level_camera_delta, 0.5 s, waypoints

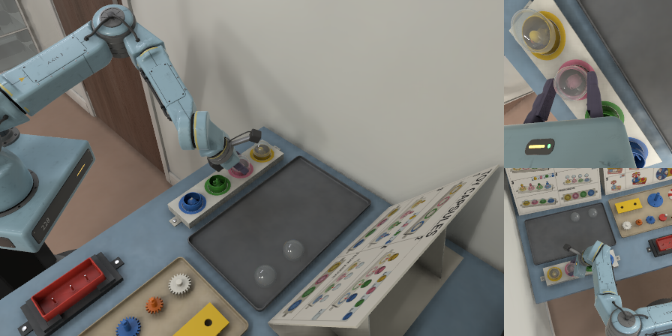R -28 695 681, 52 83 20, 34 1 -94, 48. Base. Camera 742, -1 71 70, 100 1 0

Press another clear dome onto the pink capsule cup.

R500493500498500501488 B500500500
